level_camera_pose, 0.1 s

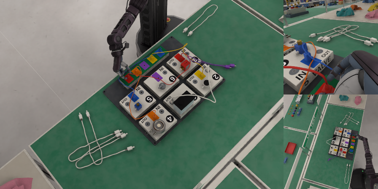R -154 1413 810, 60 72 -36, -53 2 -84, 13, tips 14 21 104, 14 58 105, 6 36 56, -8 35 50, -19 34 45. Base. Camera 1486, -5 90 44, 100 5 0
R462853453560572464447502416013t500500500i500500500m500500500r500500500l500500500 B500500500

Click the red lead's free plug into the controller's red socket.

R460851453560572464447502416016t499500500i499501501m500501505r500499503l501499503
